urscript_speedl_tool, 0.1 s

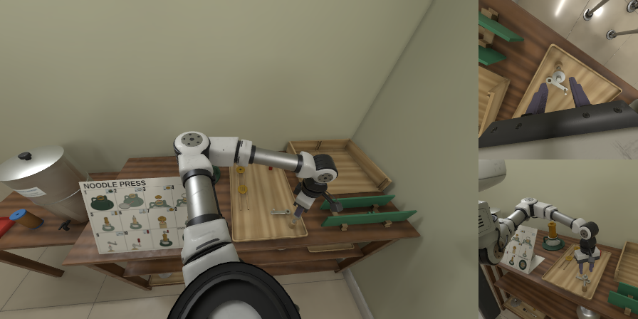R 234 551 312, 0 100 1, -65 0 -76, 42. Base. Camera 705, 0 69 73, 100 0 0

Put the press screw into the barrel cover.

speedl(in_tool([-0.005, 0.007, 0.121, 0.00, 0.00, -0.09]), a=5)
rq_move(157)
set_base([0.000, 0.000, 0.00])
